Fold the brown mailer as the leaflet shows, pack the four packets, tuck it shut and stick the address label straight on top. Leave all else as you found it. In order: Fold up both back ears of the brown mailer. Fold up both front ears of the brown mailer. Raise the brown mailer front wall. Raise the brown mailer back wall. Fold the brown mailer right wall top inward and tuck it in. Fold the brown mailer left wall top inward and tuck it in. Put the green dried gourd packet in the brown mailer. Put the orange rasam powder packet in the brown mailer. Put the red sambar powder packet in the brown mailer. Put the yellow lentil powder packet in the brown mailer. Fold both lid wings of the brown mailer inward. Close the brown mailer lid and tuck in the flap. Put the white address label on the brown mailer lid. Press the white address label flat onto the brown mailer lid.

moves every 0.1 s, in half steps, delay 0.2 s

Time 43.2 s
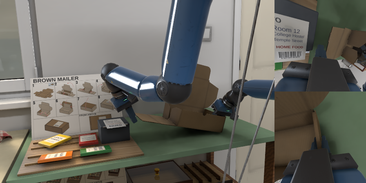C510 R589591520461579547591527531013e647530422 L502575487534590526586459529000e531527409

R493500499510500479500 L510510504510498481514
R493500499508500480500 L513514504512498484512
R494500500510500481500 L514512505511496488532
R494500500507500484500 L521504507510494493500
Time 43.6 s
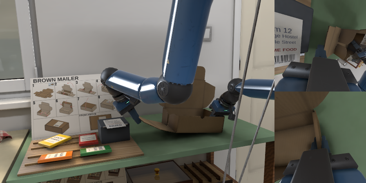C510 R589591520473582551594511532013e647530423 L504577488544584532580447527000e530527408

R496502499506500491500 L527492509510494496538
R497502500503500497500 L536482512510494501500
L544476515510494507540
L554476519507494507540
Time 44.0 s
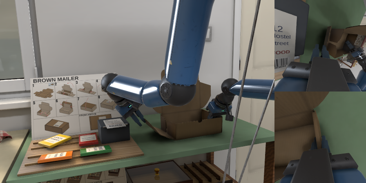C510 R588591520482582554595500532013e646530425 L509577489547579540577441526012e534528404

L563482522506494506540
L573498523507496504540
L568502527510494504540
L560512530513490504533
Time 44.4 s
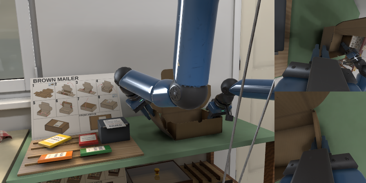C510 R588591520482582554595500532013e646529425 L519572492541579546578444527017e539529399

L549522533519486507512
L542528535524484518500
L539530532523482528486
L529530519511488535500
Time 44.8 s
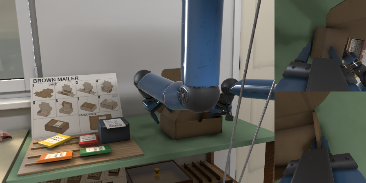C510 R588591520482582554595500531013e646530425 L532575498534576556579445527064e543530392

L514532508495496540485
L503534503487500540500
L497538500485500538493
L493538499485500536500
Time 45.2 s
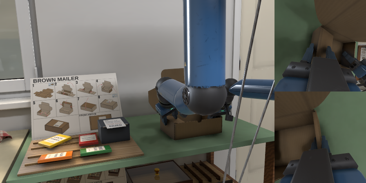C510 R588591520482582554595500531013e646529425 L538581503510576564588464530042e544529386

L494538497486500534500
L493532499486500534500
L491522497488498530500
L486510495491498524500
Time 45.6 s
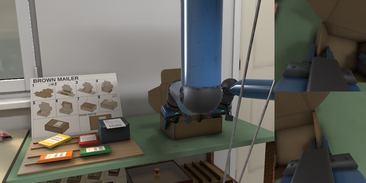C510 R588591520482582554595500532013e646530425 L537588502488581557595492531035e543529390

L481500493492500520465
L483498495
L489500497497500506500
hold
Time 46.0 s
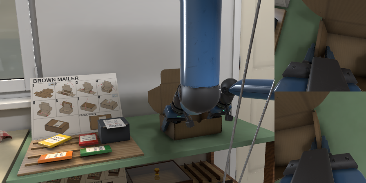C510 R587591520482582554595500532013e646530425 L535590502473581552594511531038e543530393

hold
hold
hold
hold
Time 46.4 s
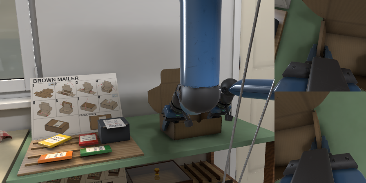C510 R587591520481582554595501532013e645529425 L535590502475581552595510531023e543529392

hold
L500506503500498500497
L503508503501498493500
L501512501501498493497
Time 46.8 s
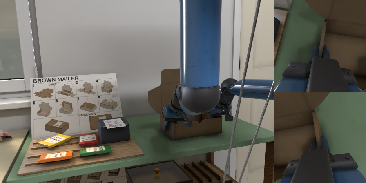C510 R588591520482582554595500532013e646529425 L534590501474581552595510531016e543529392

L500516503501498496497
L499520501500498500497
L499518501
hold
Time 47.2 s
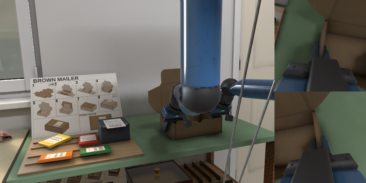C510 R588591520482582554595500532013e646529425 L535591502480582554595503531015e543529392

hold
hold
L499512501499498501490
L499508501
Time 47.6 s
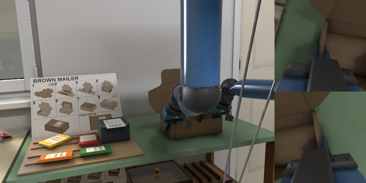C510 R588591520482582554595500532013e645529425 L535591502480582554595503532014e543529392

R500502500500500500517 L499502501499500501516
L499500501
hold
R500502500
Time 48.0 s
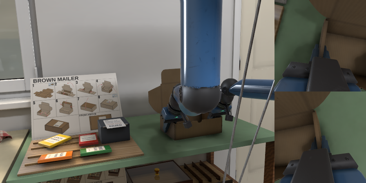C510 R588591520482582554595500532014e646530425 L535591502480582554595502531013e543530391

hold
hold
R500498500 L500496500
R500476500501500499500 L501474501501498501500
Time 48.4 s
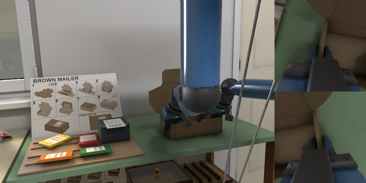C510 R588591520482582554595500532030e646530425 L534591502479582553595503531030e543530392

R500448500503500497507 L501444501503498503515
R500420500503500497500 L500414500
R504402501501500499510 L491398494499500501534
R518402501492498511500 L461416479491500497500
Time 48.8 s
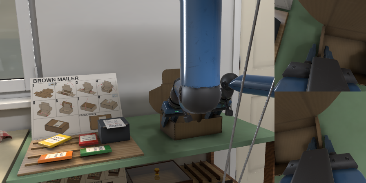C510 R588581520483582555595498532030e646530424 L535580502478581554595504532030e543530390

R537412499482498527500 L427446463480498492540
R554428499472496540500 L406470454474500489500
R564440500467496552500 L397482448472504489523
R566442500467496554500 L397492442473516493500
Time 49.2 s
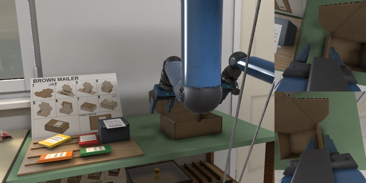C510 R595561519467583544593519533040e647530422 L521566495482588544595504532079e543530392

R565442499468496550500 L401496438476530496503
R554452499474496541500 L413500438482546499500
R538466501482496530500 L425504442486560503500
R520482500490498516500 L437508445490568504500
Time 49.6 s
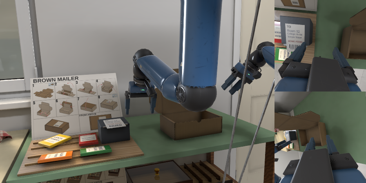C510 R609550518437573525577558526040e646529427 L500565482493595530599504509094e541529397

L444508449492570506500
R500500500 L447508451493568507500
L448508450493568507500
L447508449492570506500
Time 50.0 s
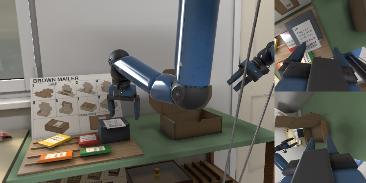C510 R611547518431569522573564525040e647529429 L487567471504597525591507458094e537529399

L447510449490570504500
L445516450490570502500
L448524450489568500500
L457526458486558495500
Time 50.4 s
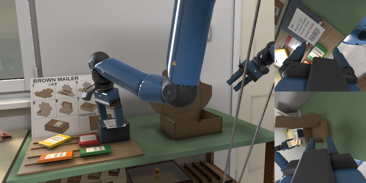C510 R611547518431569522573564525040e647529429 L476569460513598515557505418094e530528403

L468524469486544489500
L483514483491524492500
hold
L501500499499500501500
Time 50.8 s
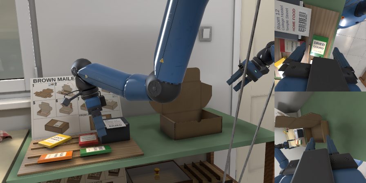C510 R611547518431569522573564525040e647529429 L468574454521598501527496404094e522526407

hold
hold
hold
L499520504491500497496
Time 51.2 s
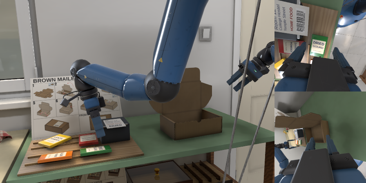C510 R611547518431569522573564525040e647529429 L468574453521598500526495404094e521526408

L499542507486500495492
L500554508483500495500
L500558506483500495500
L500550500
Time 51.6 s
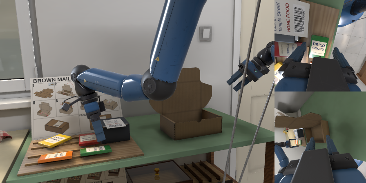C510 R611547518431569522573564525040e647529429 L468582454524597492526485405086e518524412

L503538494497500500500
L501520493
hold
hold
